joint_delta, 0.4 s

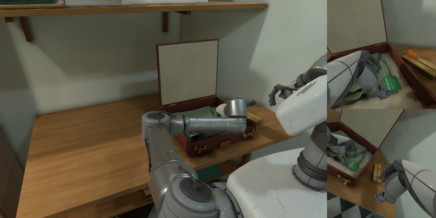R joints 114 107 -106 116 -89 56 -150, 517 -392 183, 0 0 -100, 100 5 0, 43, tips 14 21 134, 25 80 135, 7 80 135, -11 43 71. L joints 81 15 -78 102 31 -85 124, 620 -214 67, 16 -41 -90, -98 -19 -9, 46, tips 12 -8 133, 16 -93 135, 7 -47 80, -11 -44 71. Torso joints 547. Base. Camera -123 355 659, 82 -25 -52, -28 -96 1

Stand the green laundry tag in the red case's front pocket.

R500500500500500500500501t500500500i500500500m500500500r500500500 L487483489486475505515499t500500500i500500500r500500500 B500500500
